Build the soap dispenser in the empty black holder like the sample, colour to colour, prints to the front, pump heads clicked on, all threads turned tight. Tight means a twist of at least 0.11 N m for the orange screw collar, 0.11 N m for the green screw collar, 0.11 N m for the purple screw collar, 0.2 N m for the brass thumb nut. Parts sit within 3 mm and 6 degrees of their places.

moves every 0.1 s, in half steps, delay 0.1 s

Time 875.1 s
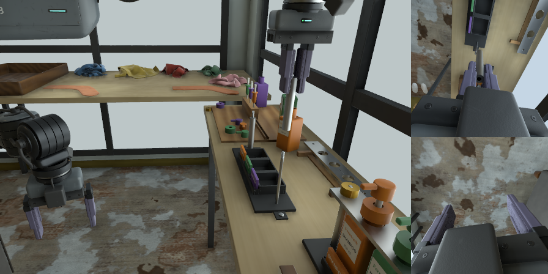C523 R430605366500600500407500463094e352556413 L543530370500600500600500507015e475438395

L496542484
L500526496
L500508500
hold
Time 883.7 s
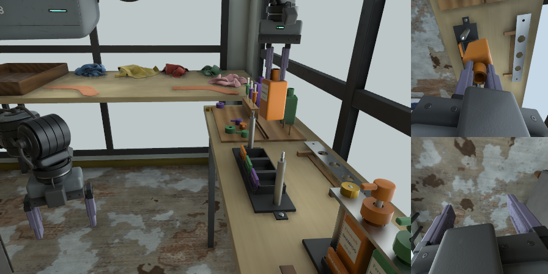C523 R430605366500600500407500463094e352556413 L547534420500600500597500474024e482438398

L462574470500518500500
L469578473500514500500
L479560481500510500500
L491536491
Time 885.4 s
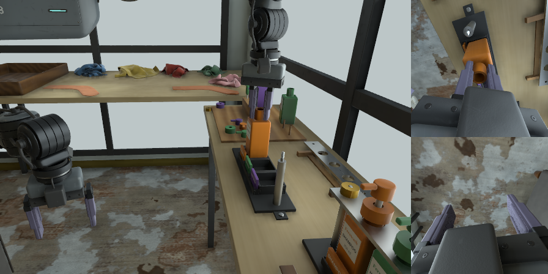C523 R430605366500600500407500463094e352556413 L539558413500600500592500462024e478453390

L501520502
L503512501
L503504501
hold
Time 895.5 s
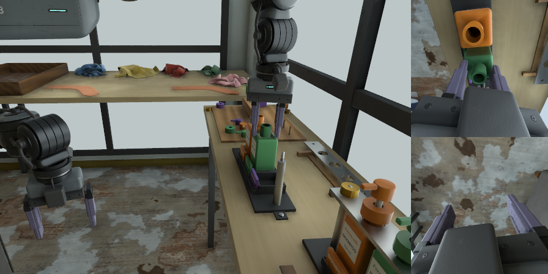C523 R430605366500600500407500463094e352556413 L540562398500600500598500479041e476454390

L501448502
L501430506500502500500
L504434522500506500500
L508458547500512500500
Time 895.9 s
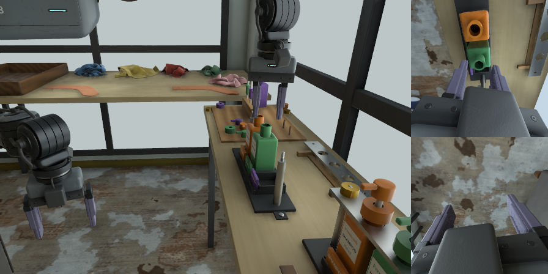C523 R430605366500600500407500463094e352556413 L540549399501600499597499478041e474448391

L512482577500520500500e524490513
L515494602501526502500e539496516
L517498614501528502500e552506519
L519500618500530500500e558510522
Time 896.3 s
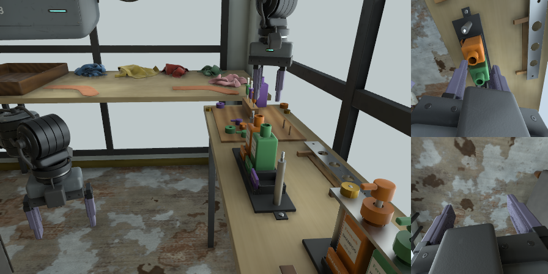C523 R430605366500600500407500463094e352556413 L543545417500600500593500462041e478445393

L519500618500532500500e563512527
L518500616502532499500e566512534
L518498616502530499500e569504544
L519498618500530500500e572486558
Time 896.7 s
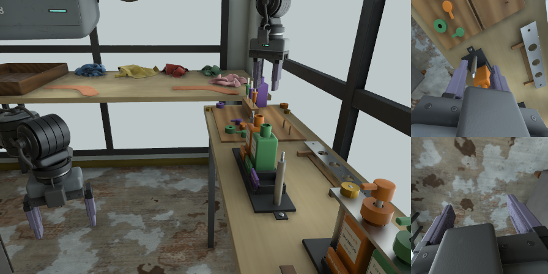C523 R430605366500600500407500463094e352556413 L547545443500600500581499441041e492447399

L519500618500532500500e573492566
L518500616500532500500e571508565
L518498616502532499500e566512570
L518498616502530499500e560492584
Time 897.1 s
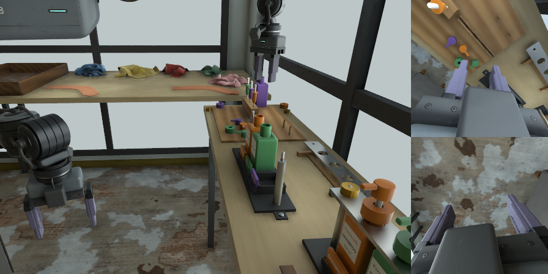C523 R430605366500600500407500463094e352556413 L552545470500600499565499424041e509447414

L518500616501530502500e557492592
L518500616501532502500e555510591
L519500618502532499500
L516502617499530498500
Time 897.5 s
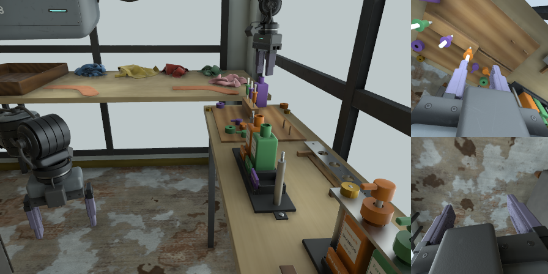C523 R430605366500600500407500463094e352556413 L556544496500600500545500410041e522447433

L516504617500530500500e535518606
L519504618502530499500e523504609
L518506612502530499500e517512606
L515510602500526500500
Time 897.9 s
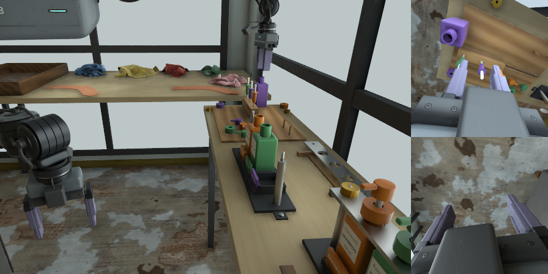C523 R430605366500600500407500463094e352556413 L561545522500600500523500403041e531451456

L513518579500520500500
L509526549499514498500
L504524522501506497500
L501512506
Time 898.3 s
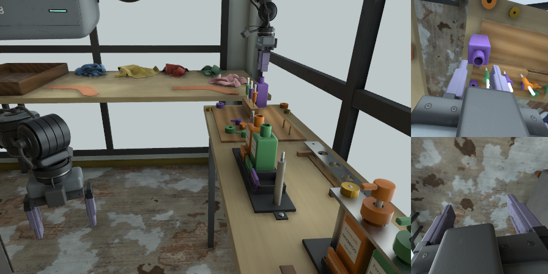C523 R430605366500600500407500463094e352556413 L563550537500600499509499400041e533457474

L500502500
L500500500500500500500
hold
L502500499500498500500
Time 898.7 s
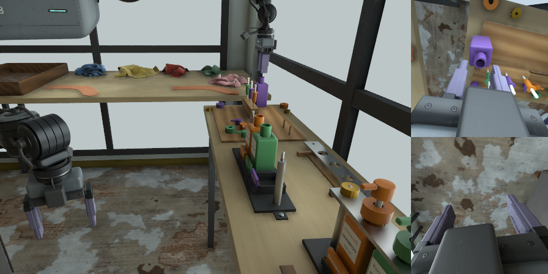C523 R430605366500600500407500463094e352556413 L563551538500600500509500400041e533458475

L503498496500490500500
L501498497500490500500
L500500500500494500500
hold
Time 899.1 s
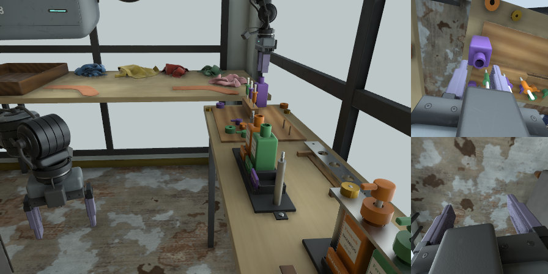C523 R430605366500600500407500463094e352556413 L563550537500600500514500401041e533457475

L500500500
hold
hold
hold
L499500498
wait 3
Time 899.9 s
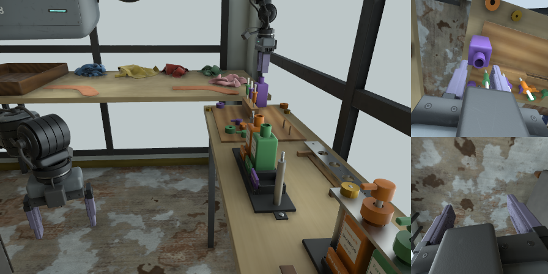C523 R430605366500600500407500463094e352556413 L563550537500600500514500401041e533457474

hold
hold
L501500502
hold
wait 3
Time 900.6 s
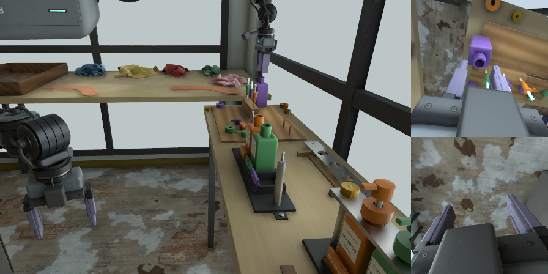C523 R430605366500600500407500463094e352556413 L563550537500600500514500401041e533457475

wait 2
L499510498
L499522498
L500536500
L500546500
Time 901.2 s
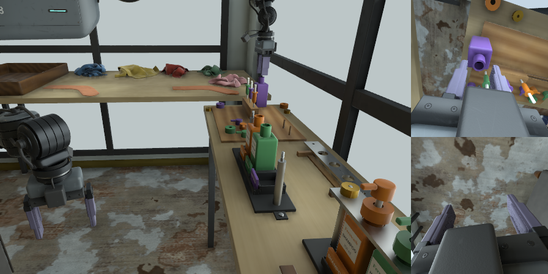C523 R430605366500600500407500463094e352556413 L563554537500600500514500401041e533458475

L500540500
L500528500
hold
L500504500
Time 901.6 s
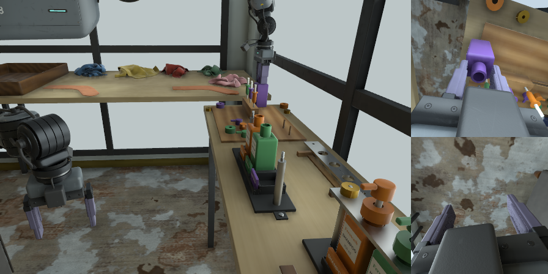C523 R430605366500600500407500463094e352556413 L563562537500600500515500401041e533461477

hold
L500500500
L500498500500500500474
hold
L500500500
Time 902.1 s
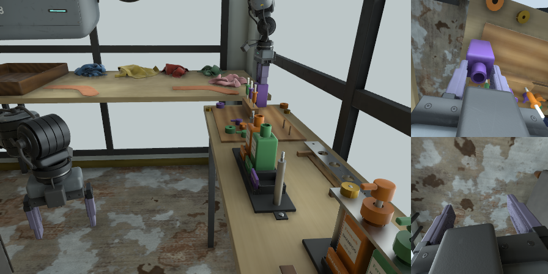C523 R430605366500600500407500463094e352556413 L563562537500600500514500401041e533461477

hold
hold
hold
hold
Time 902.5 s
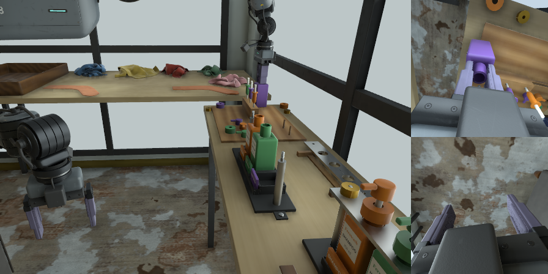C523 R430605366500600500407500463094e352556413 L563562537500600500514500401024e533461477

hold
L500496500
L499478498
L501456493
L498432470
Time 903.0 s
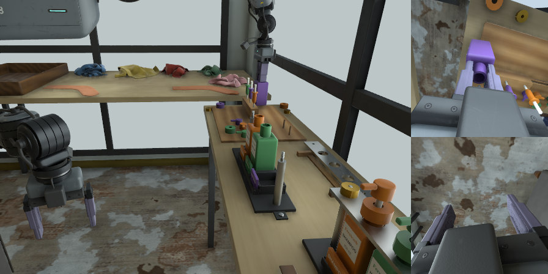C523 R430605366500600500407500463094e352556413 L563558537500600500514500401024e533460476

L493414445500502500500e493452432
L492406426e485438420
L490406418e473428420
L488408414499502503500e460414424
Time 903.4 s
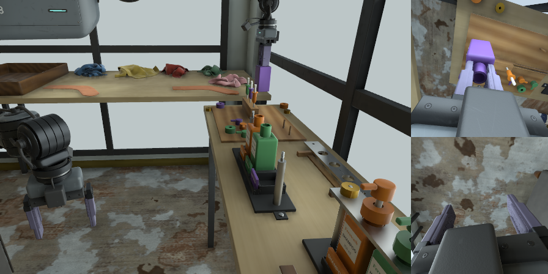C523 R430605366500600500407500463094e352556413 L562539524501600500514500401024e531450463

L487414411e453422425
L487432402500502500500e453444416
L487458393500502500500e445448418
L484480383499502503500e442458420
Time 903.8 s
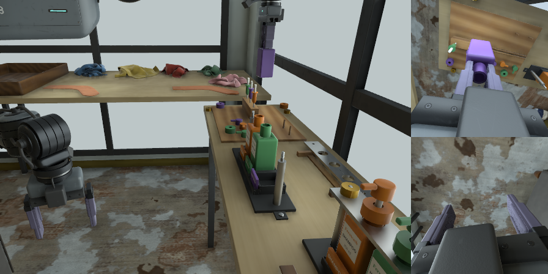C523 R430605366500600500407500463094e352556413 L559522503501600500512500401024e521435445

L484494378499504503500e442478415
L483500377e441490413
L484502374500502500500e439494419
L484502374500502500500e436496425
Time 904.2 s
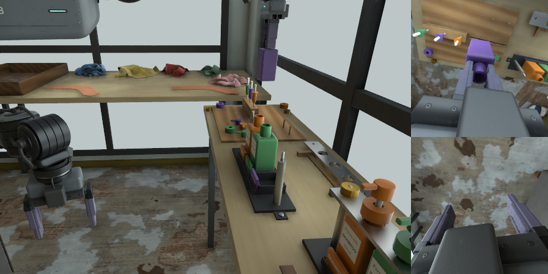C523 R430605366500600500407500463094e352556413 L555521476500600500510500401024e508429426

L483502377498502501500e434498435
L483500377498504501500e434500444
L485500376e435500450
L484500374500502500500e436500456
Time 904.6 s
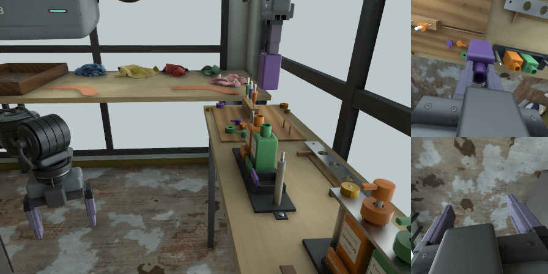C523 R430605366500600500407500463094e352556413 L550521448500600500508500400024e493428411

L485500376500502500500e439500463
L485500376e445502471
L485500376497504499500e453502477
L484500374e459504480
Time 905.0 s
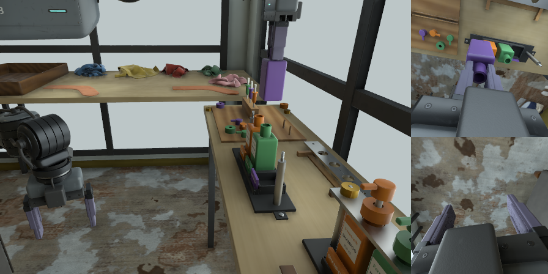C523 R430605366500600500407500463094e352556413 L546522420500600501507501400024e479429402

L485502376500502500500e465504484
L484506383500502500500
L487514393
L490546418498502501500
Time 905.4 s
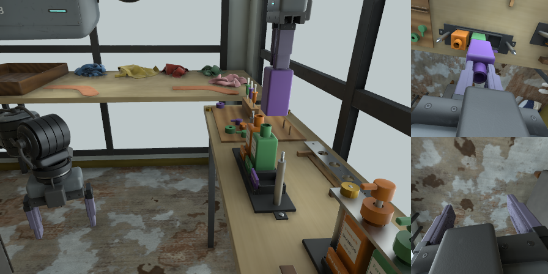C523 R430605366500600500407500463094e352556413 L543523393500600500505500400024e471430398

L493578445
L496602469
L498608483
L499588494
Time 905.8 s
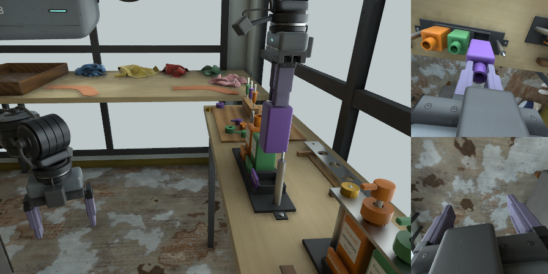C523 R430605366500600500407500463094e352556413 L541541382499600500504500400024e473440393

L501558497499502498500
L503528501
L501508502500500500500
hold
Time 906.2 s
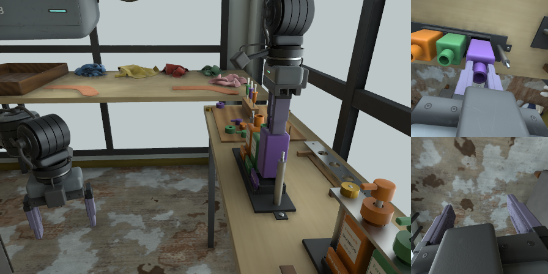C523 R430605366500600500407500463094e352556413 L541552381500600500503500400024e474449391

hold
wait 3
L498498501
hold
L499500498
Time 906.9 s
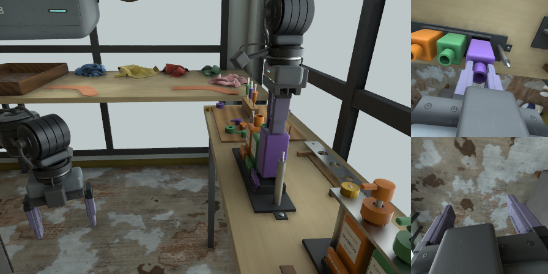C523 R430605366500600500407500463094e352556413 L541552381500600500503500400024e475449391

hold
L500502500
L501508502
L500516500
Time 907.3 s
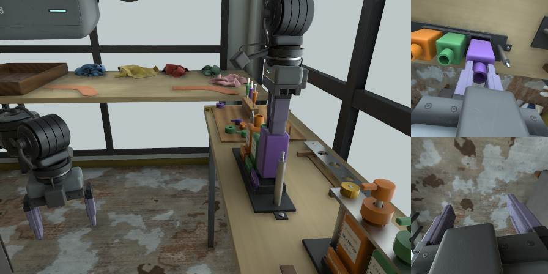C523 R430605366500600500407500463094e352556413 L541552381500600500503500400024e474449391

L500516500
L500512500
L500510500500498500500
L500512500
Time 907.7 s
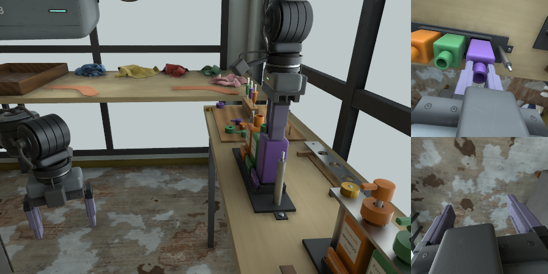C523 R430605366500600500407500463094e352556413 L541555381500600500503500400024e475451390

L501516502
L503520501
L503522501
L501520502
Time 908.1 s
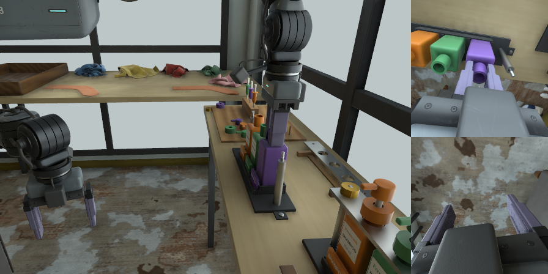C523 R430605366500600500407500463094e352556413 L541559381500600500504500400024e476453390

L501512502
hold
hold
L500486500
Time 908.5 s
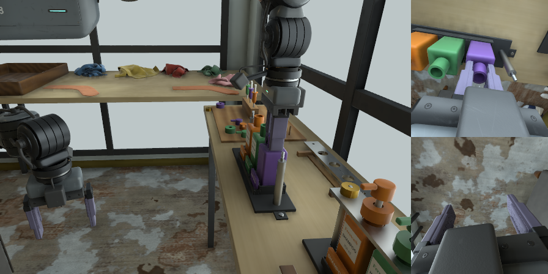C523 R430605366500600500407500463094e352556413 L541562381500600500504500400024e477455390

L500470500
L500456500e492466506
L499450498500498500500
L499460498500488500500
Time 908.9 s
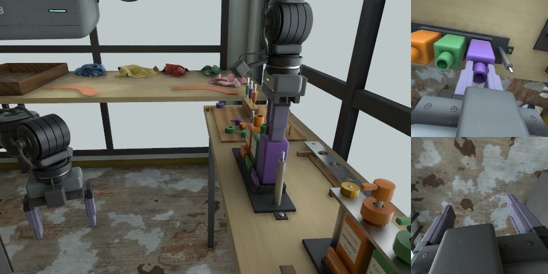C523 R430605366500600500407500463094e352556413 L541554381500600499504499400024e475451390

L499476498500472500500
L499490498500442500500
L500496500500414500500
L500500500500402500500e513472516
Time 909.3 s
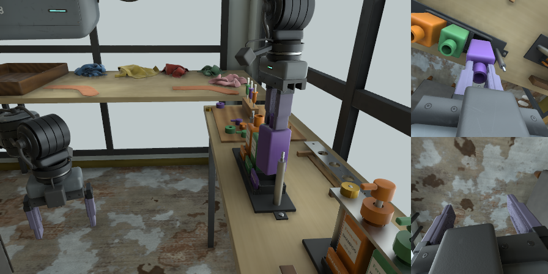C523 R430605366500600500407500463094e352556413 L541550381500600500537500407024e475446392

L500500500500398500500
L500500500500398500500e510482511
L500500500500400500500e507492505
L500502500500412500500e500502500
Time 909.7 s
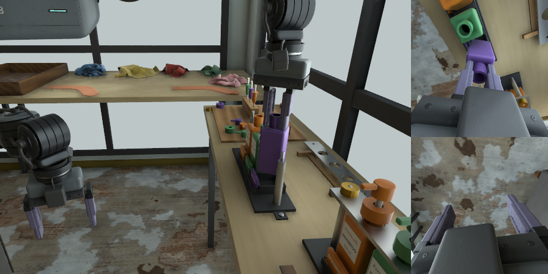C523 R430605366500600500407500463094e352556413 L541550381500600500592500460024e477441395

L500502500500426500500
L500500500500456500500e500500500
hold
hold
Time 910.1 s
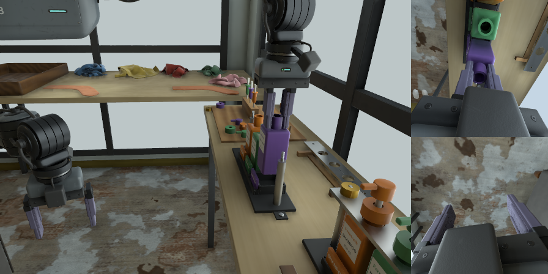C523 R430605366500600500407500463094e352556413 L541550381500600500600500504024e477440395

hold
L500512500
L500524500
L500524500
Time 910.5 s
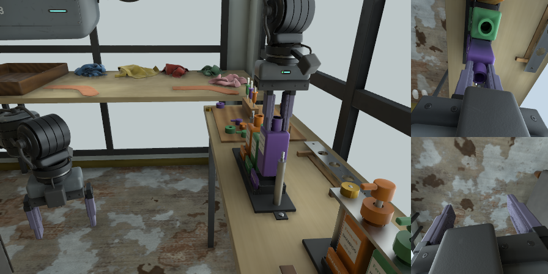C523 R430605366500600500407500463094e352556413 L541552381500600500600500504024e477441395

L501518502
L501514502
L500514500e498518492
L500516500e495522489
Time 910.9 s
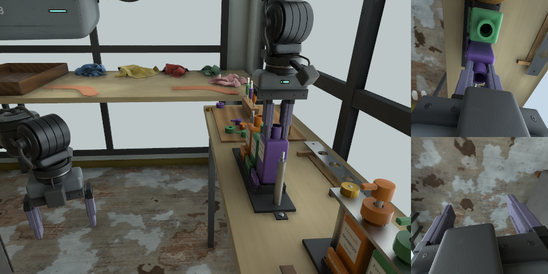C523 R430605366500600500407500463094e352556413 L541556381500600500600500504024e479444394

L500518500e498522492
L501522502
L504522503
L501516502
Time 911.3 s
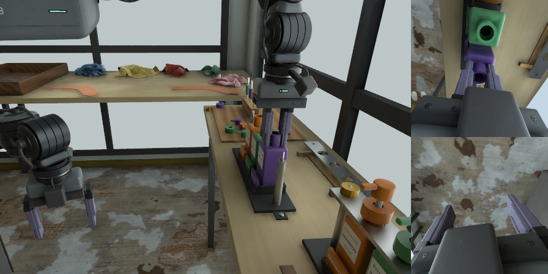C523 R430605366500600500407500463094e352557413 L541560382500600500600500503024e478449392

hold
hold
L501502502500500500534
hold
hold
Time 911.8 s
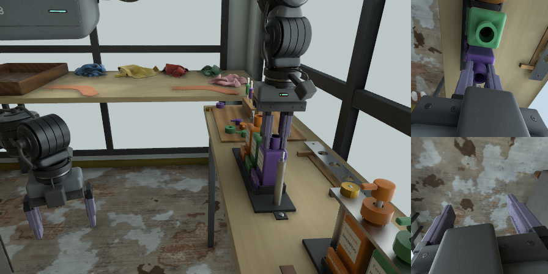C523 R430605366500600500407500463094e352556413 L541562382500600500600500503024e479450392

hold
hold
hold
L500488500
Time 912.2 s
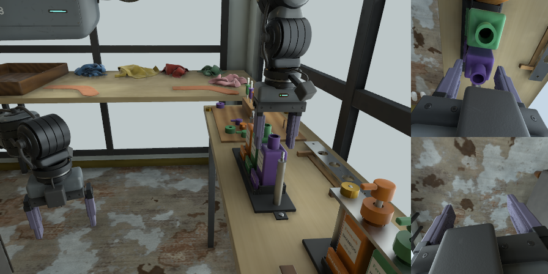C523 R430605366500600500407500463094e352557413 L541562382500600500600500503058e479451392

L500468500
L502442499
L505418502
L522420509
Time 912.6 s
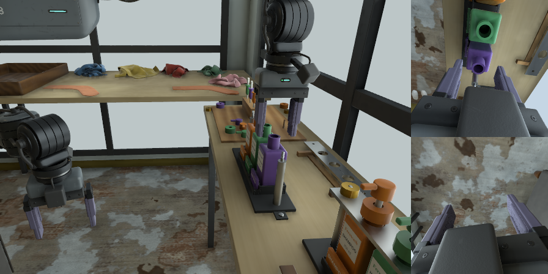C523 R430605366500600500407500463094e352556413 L541552382500600500600500504058e478446393

L547446521
L571484534500498500500
L586518542
L591548544500498500500e591542535
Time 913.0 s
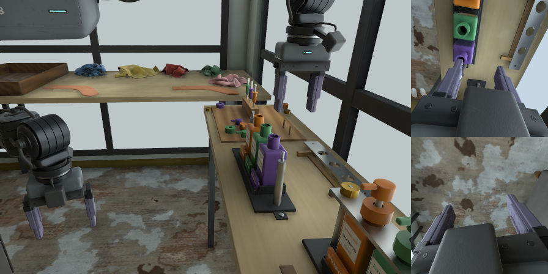C523 R430605366500600500407500463094e352557413 L553544387500600500600500504058e483441397

L590568542500496500500e595554542
L589576543
L589578543499498498500
L581580538499498498500
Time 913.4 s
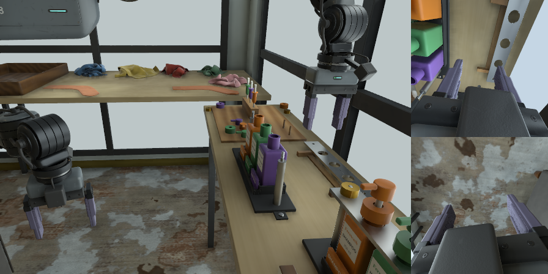C523 R430605366500600500407500463094e352556413 L574558397499600500600501506058e504453406

L572582531
L549574522
L523560511e526566530
L506540499e508548512
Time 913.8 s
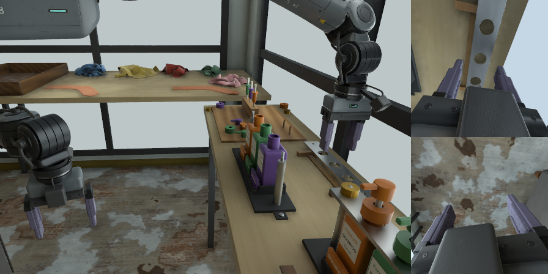C523 R430605366500600500407500463094e352556413 L587575403500600500600500507058e519471419

L500520496
hold
hold
hold
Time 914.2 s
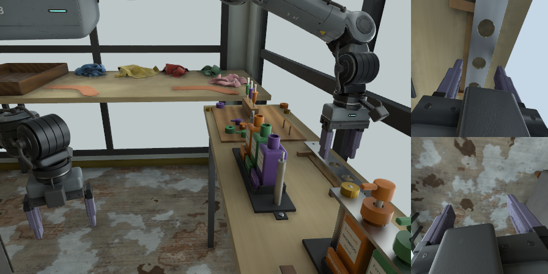C523 R430605366500600500407500463094e352556413 L587579403500600500600500507058e520478421

hold
hold
L499500498
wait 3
L500514500
L500526500e504532509
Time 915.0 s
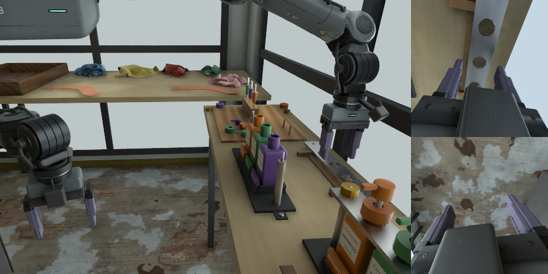C523 R430605366500600500407500463094e352556413 L587579402500600500600500507058e520477421

L498532501500498500500
L498528501
L500516500
hold
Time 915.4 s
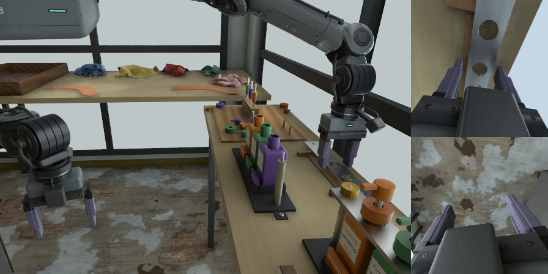C523 R430605366500600500407500463094e352556413 L587585402500600500600500508058e521484423

hold
hold
L500500500500500500474
hold
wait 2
